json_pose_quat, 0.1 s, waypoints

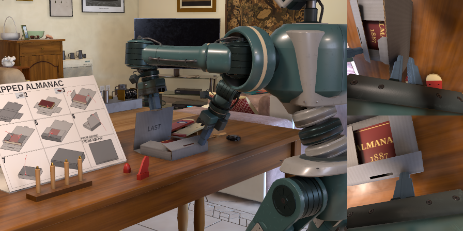R 341 163 42, 45 16 -88, 34 -94 0, 0. L 513 247 115, -21 -7 -97, 97 14 -22, 12. Base. Camera -1148 1112 445, 86 -48 -18, -49 -87 0
{"right": {"position": [0.341, 0.163, 0.042], "rotation": [0.044, -0.955, -0.167, -0.243], "gripper": 0.000}, "left": {"position": [0.513, 0.247, 0.115], "rotation": [0.057, -0.650, -0.751, 0.098], "gripper": 0.012}, "base": [0.000, 0.000, 0.000]}

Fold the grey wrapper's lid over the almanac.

{"right": {"position": [0.343, 0.162, 0.033], "rotation": [0.041, -0.957, -0.168, -0.233], "gripper": 0.001}, "left": {"position": [0.500, 0.249, 0.101], "rotation": [0.079, -0.597, -0.789, 0.122], "gripper": 0.038}}
